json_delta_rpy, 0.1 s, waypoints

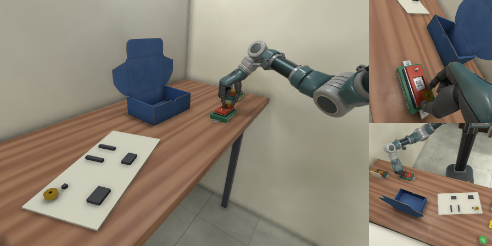R 428 -601 50, -2 0 -100, 89 45 -2, 14, tips 15 24 125, 16 61 126, 7 44 74, -10 40 66, -22 39 59. Base. Camera 346 188 345, 28 -84 -46, -94 -34 5

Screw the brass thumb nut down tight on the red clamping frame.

{"arm": {"position": {"x": -1.7, "y": -0.9, "z": -1.4}, "rotation": {"roll": -0.1, "pitch": -0.1, "yaw": -10.4}, "grip": 0.00, "thumb": {"thumb_x": 3.4, "thumb_y": 35.4, "thumb_z": -14.1}, "index": {"index_x": 5.4, "index_y": -29.2, "index_z": -15.6}, "middle": {"middle_x": 0.0, "middle_y": 0.0, "middle_z": -3.0}, "ring": {"ring_x": 0.0, "ring_y": 0.5, "ring_z": -2.5}, "little": {"little_x": 1.0, "little_y": 0.0, "little_z": -2.0}}, "base": {"forward": 0.7, "left": -0.8, "turn_left": 0.0}}
